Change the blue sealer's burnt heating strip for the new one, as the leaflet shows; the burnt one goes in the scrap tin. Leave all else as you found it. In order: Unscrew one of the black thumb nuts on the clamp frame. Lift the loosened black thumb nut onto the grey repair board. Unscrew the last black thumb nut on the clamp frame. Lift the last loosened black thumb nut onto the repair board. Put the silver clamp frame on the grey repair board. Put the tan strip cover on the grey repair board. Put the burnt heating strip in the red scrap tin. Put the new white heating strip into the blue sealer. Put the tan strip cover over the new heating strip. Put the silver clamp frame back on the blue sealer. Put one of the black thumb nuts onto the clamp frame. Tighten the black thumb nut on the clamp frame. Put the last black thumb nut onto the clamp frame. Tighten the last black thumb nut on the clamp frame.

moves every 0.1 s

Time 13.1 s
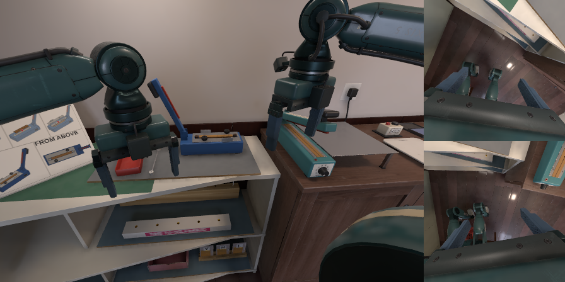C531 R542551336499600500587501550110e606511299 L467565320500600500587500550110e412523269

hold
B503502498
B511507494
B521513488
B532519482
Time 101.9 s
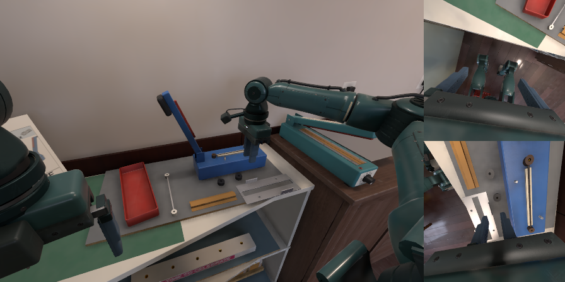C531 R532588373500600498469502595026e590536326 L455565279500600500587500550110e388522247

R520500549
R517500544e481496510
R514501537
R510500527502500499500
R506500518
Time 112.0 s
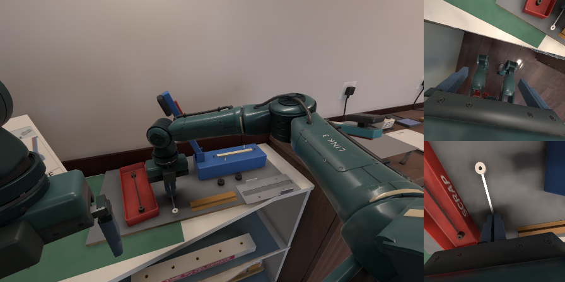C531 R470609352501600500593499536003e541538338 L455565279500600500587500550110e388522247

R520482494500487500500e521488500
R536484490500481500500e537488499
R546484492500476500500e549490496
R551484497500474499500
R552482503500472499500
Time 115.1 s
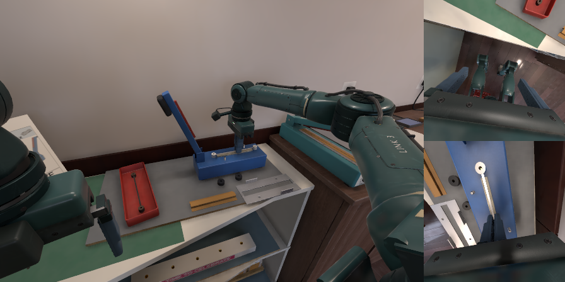C531 R524595391501600499469501595003e573537334 L455565279500600500587500550110e388522247

hold
R500500500
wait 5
R500500500500500500511
hold
hold
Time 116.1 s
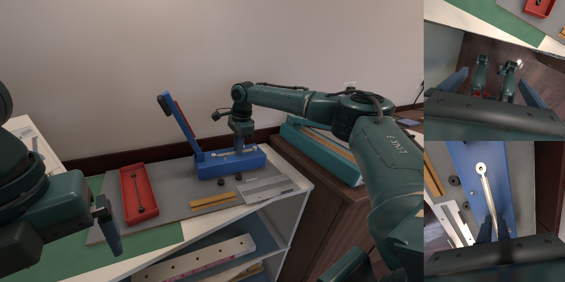C531 R524595391501600499469501595014e573537334 L455565279500600500587500550110e388522247

hold
R500498500
R499490499
R497483494501500500500
R490482480
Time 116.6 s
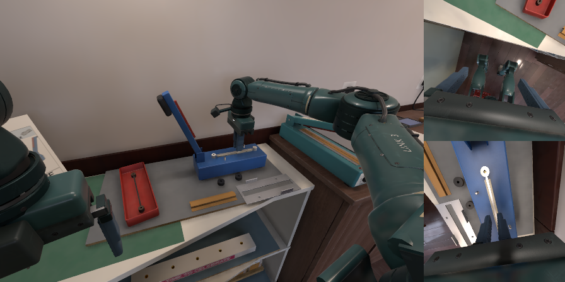C531 R523591389501600500469500595014e573535334 L455565279500600500587500550110e388522247

R482485466
R477490456
R476496453499500500512e507494496
R475501452
R475505452
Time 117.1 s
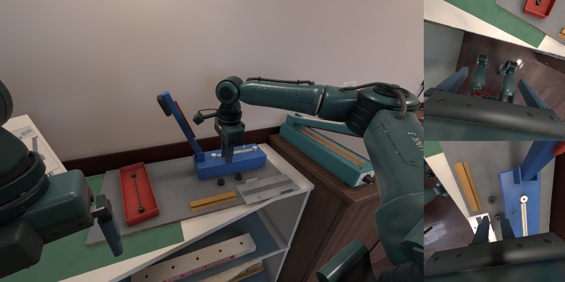C531 R511587365501600500469500595026e578532332 L455565279500600500587500550110e388522247

R476513453
R479521458
R484528470
R490530482e496507503
R495525491e497504502
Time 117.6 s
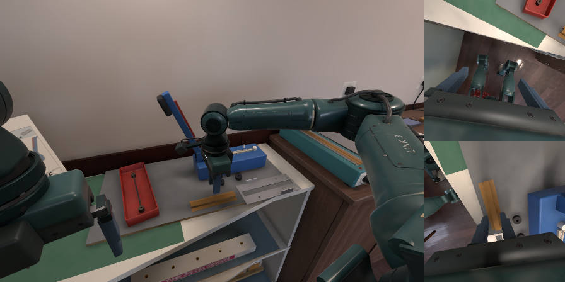C531 R503600348501600500469500595026e575536333 L455565279500600500587500550110e388522247

R498516496
R500508499
hold
hold
R500502500
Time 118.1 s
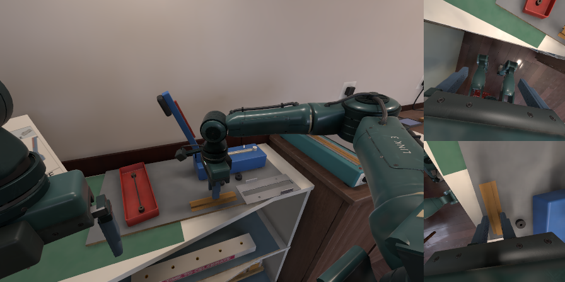C531 R502603347501600500469500595026e575537334 L455565279500600500587500550110e388522247

R500509500500499501500
R500517501
R500519501
R499515500
R500509500
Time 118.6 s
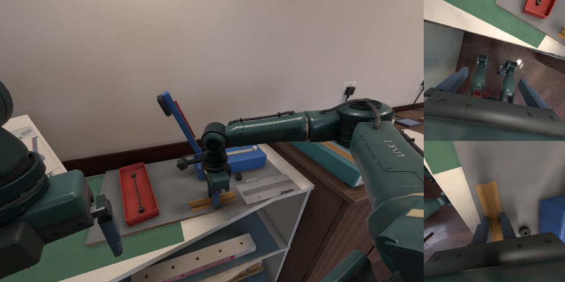C531 R502611347500600500468500595026e574540334 L455565279500600500587500550110e388522247

hold
R500500500
R500500500499500500484
hold
hold
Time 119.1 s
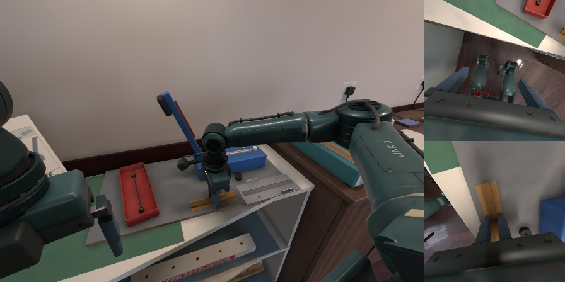C531 R502611348500600499468501595015e574540334 L455565279500600500587500550110e388522247

hold
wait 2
R500491500
R501480500501500500500
R505467504
R510458509
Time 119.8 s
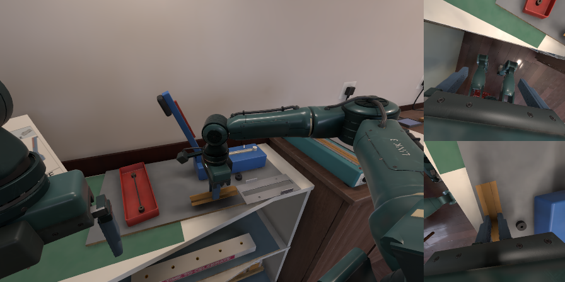C531 R503603348500600500468500595015e576538333 L455565279500600500587500550110e388522247

R518459517e514485492
R527466525500501499500
R534479532
R538490537
R537497541
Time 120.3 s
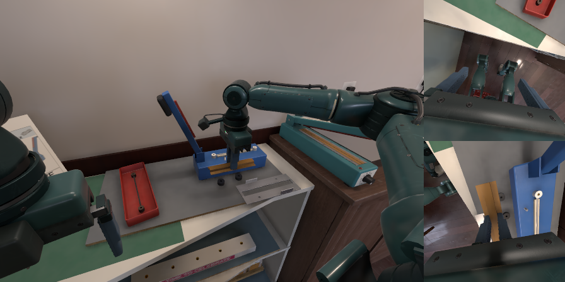C531 R518588363500600499469501595015e584534329 L455565279500600500587500550110e388522247

R532500544
R517501546e488498506
R501501545e475496512
R489502538e469498514
R485506528e470499512
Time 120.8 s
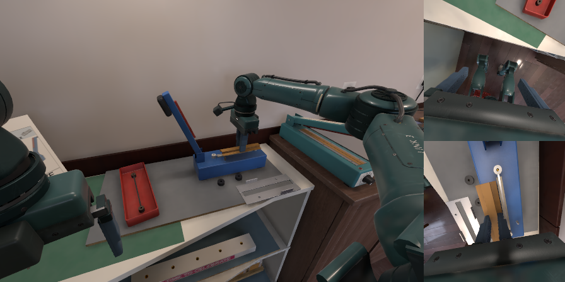C531 R525589386500600498469502595015e577534332 L455565280500600500587500550110e388522247

R489510516e481501507
R495510506e493503503
R499507501e500505501
Re501503500
hold
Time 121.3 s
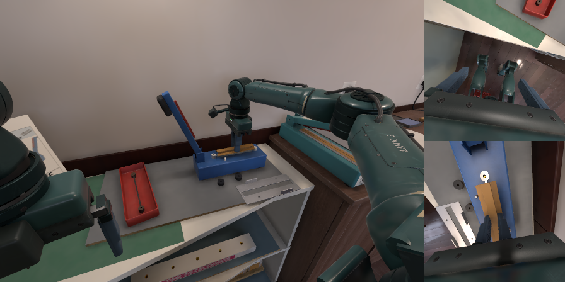C531 R522592390500600499469501595015e572536334 L455565279500600500587500550110e388522247

hold
hold
R499502501
R499504501
R499505500500501500500
R500505500
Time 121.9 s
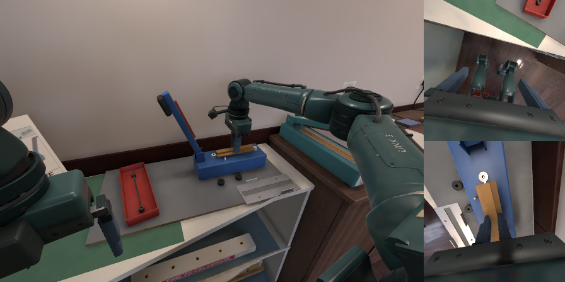C531 R522594390500600499469501595015e571536335 L455565279500600500587500550110e388522247

R500506500
R500506500
R500505500
R500500500
hold
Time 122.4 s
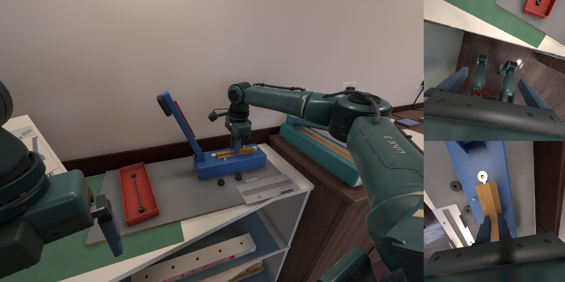C531 R522596390500600499470501595015e572537335 L455565279500600500587500550110e388522247

hold
R500499500
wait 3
R501500500
R501501500500499500500
R501501499
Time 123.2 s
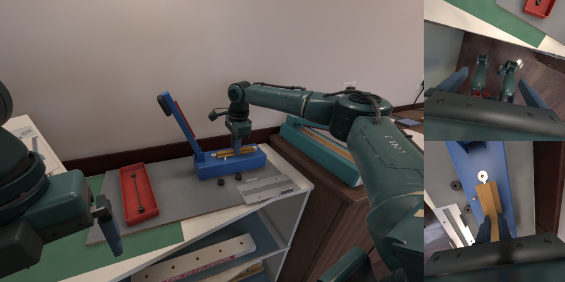C531 R522595390500600499469501595015e572537335 L455565279500600500587500550110e388522247

R501501500
R500501501
hold
R500501500
R500502500
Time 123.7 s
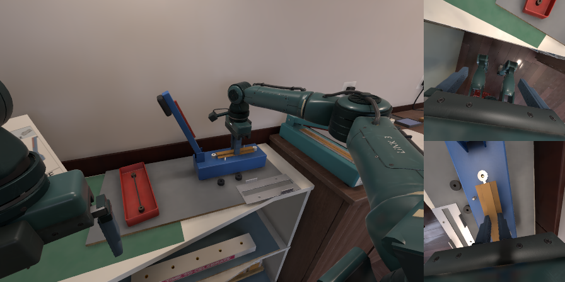C531 R522596390500600499469501595015e572537335 L455565279500600500587500550110e388522247

R500503500
R500502500
hold
hold
R500500500500500500511
hold
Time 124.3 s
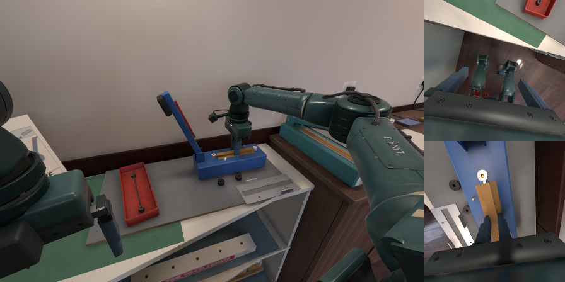C531 R522596390500600499469501595016e572537335 L455565279500600500587500550110e388522247

hold
hold
R500496500
R500488500
R503480494
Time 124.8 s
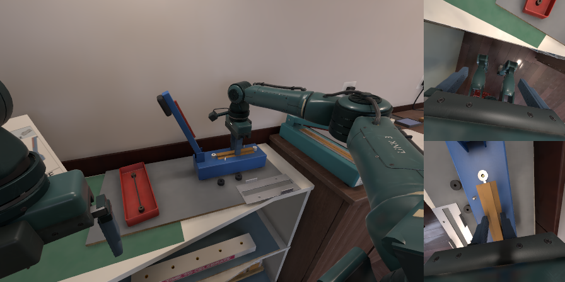C531 R522594390500600499469501595026e572537335 L455565279500600500587500550110e388522247

R508475484
R514478473500500500489
R520488462
R522505459e540504479
R519524465e533509481
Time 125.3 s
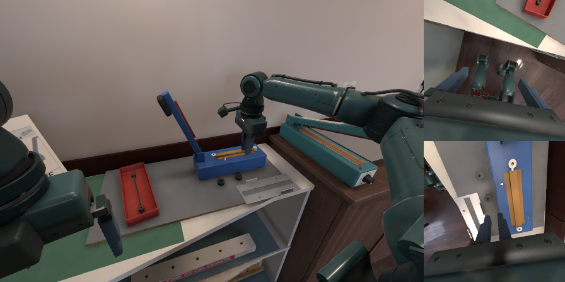C530 R530587375500600500469500595015e588536327 L455565280500600500587500550110e387522247

R513535474e521510487
R507538485
R503531494
R502523498
R501515499
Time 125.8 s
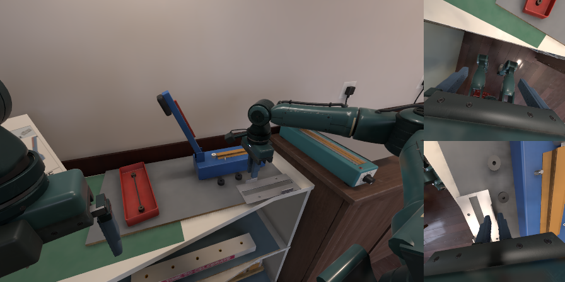C531 R534603367501600500469501595015e594540323 L455565279500600500587500550110e388522247

hold
hold
hold
R500506500500499500500
R500512500
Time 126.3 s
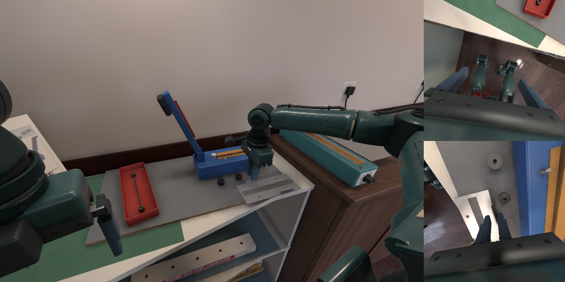C530 R534606367500600500468501595015e594541323 L455565279500600500587500550110e388522247

R500514500500499500500
R500511500
R500506499
hold
hold
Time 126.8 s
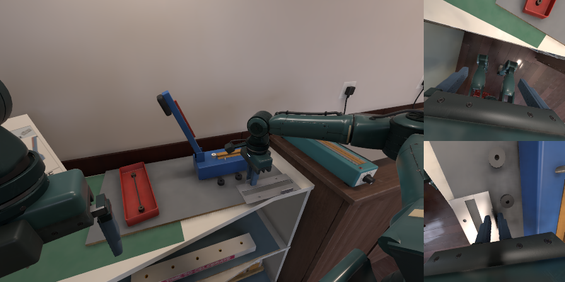C531 R534611367501600500467501595015e594542324 L455565279500600500587500550110e388522247

R500500500500500500485
hold
hold
hold
hold
hold
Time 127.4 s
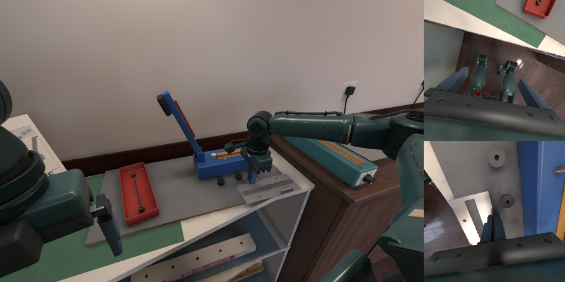C531 R534611367501600499467501595002e594542324 L455565279500600500587500550110e388522247

R500491501
R499481501
R497468503
R493460507
R486459516
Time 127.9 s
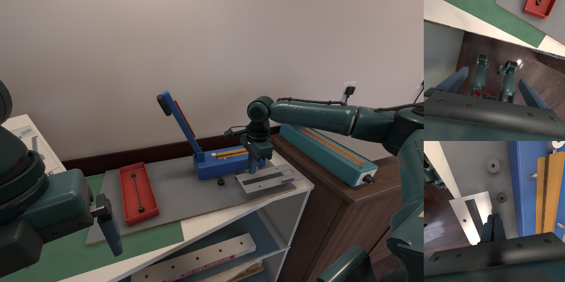C531 R533598369500600500468500595002e593539324 L455565279500600500587500550110e388522247

R478465525e472483516
R472478532500501499500
R468489536
R467497538
R469501536
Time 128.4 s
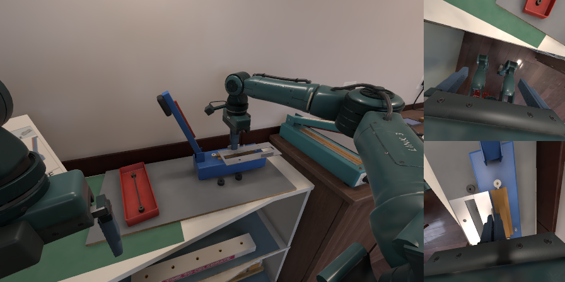C531 R518587386501600499468501595002e571534334 L455565279500600500587500550110e388522247

R474504530501501500500
R481507523
R490509513
R496510505
R499507501
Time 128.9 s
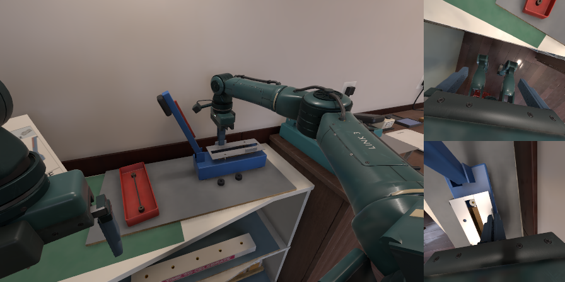C531 R509591396501600500469501595002e556536338 L455565279500600500587500550110e388522247

hold
R501500500
hold
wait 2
R500500500
R500502500e499498500
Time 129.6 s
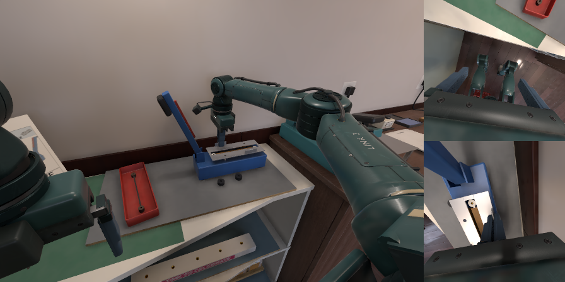C531 R509592396501600500469501595002e556537338 L455565279500600500587500550110e388522247

R500504500e499498500
R500505500
R500505500
R500505500
R500504500
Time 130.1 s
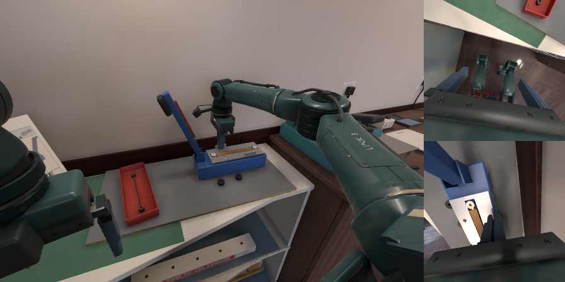C531 R509595396501600500469501595002e556537338 L455565279500600500587500550110e388522247

R500504500
R500503500
hold
hold
R500501499500500500513
hold
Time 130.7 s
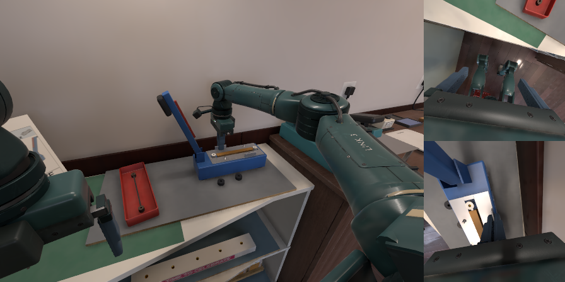C531 R509596396501600499469501595003e556538338 L455565279500600500587500550110e388522247

hold
hold
R500495501
R500487501500499500500
R500482491500491500500
